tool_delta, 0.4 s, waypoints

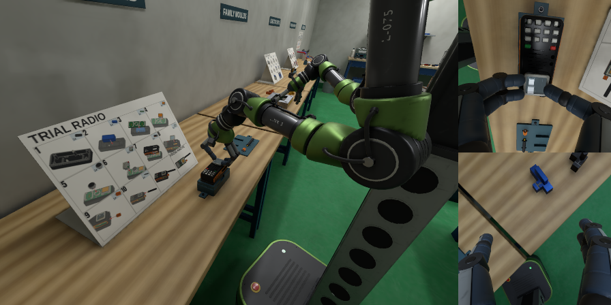R 325 324 1081, -19 88 43, 92 0 40, 126, tips 0 -75 146, 12 74 147, -12 74 147. L -11 403 591, -1 100 0, -90 -1 43, 24, tips 0 21 128, 12 -21 130, -12 -21 130. Base. Camera 478, 3 52 85, 100 -6 0

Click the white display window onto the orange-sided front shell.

R500499500500500500500i500500500m500500500 L501498512501500500485t500495499i500506499m500505499 B500500500
